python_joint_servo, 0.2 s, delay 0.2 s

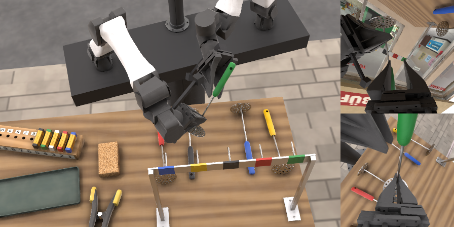R joints 15 35 70 67 58 91, 461 -58 178, -3 54 -84, 96 25 13, 4. L joints 56 8 132 -43 143 40, 413 -8 213, 100 -5 -8, 0 83 -56, 32. Camera 1116 -246 1228, -55 8 -83, 26 96 -8
right.servo_j([0.268, 0.610, 1.223, 1.169, 1.012, 1.585])
right.gripper.move(0.004)
left.servo_j([0.973, 0.136, 2.307, -0.742, 2.489, 0.699])
left.gripper.move(0.032)

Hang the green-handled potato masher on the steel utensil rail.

right.servo_j([0.225, 0.628, 1.248, 1.219, 0.904, 1.732])
right.gripper.move(0.000)
left.servo_j([0.990, 0.293, 2.223, -0.957, 2.454, 0.493])
